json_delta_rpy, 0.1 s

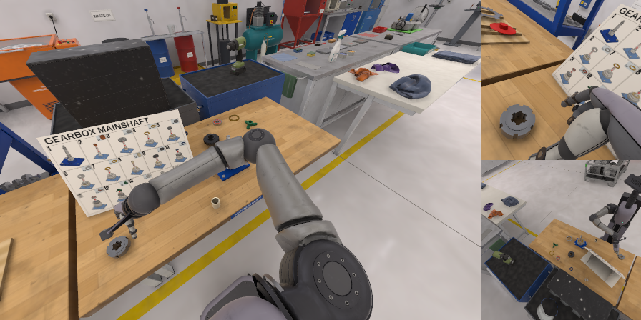R 460 135 88, -13 38 -92, 95 30 0, 54, tips 13 -6 104, 13 85 105, 5 37 62, -8 34 56. Base. Head -35 48. Camera 116 -46 582, 55 -38 -74, -58 -82 0

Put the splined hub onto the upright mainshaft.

{"arm": {"position": {"x": -0.7, "y": 3.8, "z": -1.3}}}
